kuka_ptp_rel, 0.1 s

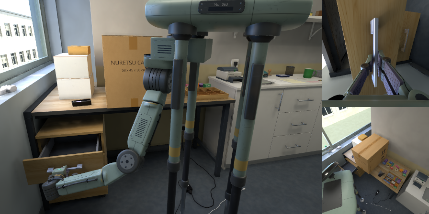R joints -87 31 81 63 -110 -70 13, 717 122 502, 55 -78 -29, -17 24 -96, 10. Torso joints 600. Base. Camera -73 807 1194, 32 -89 -33, -94 -34 2

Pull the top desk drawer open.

PTP_REL {A1 -1.24, A2 0.61, A3 -0.06, A4 -0.92, A5 -0.41, A6 -1.75, A7 0.97}
GRIP(0.0)
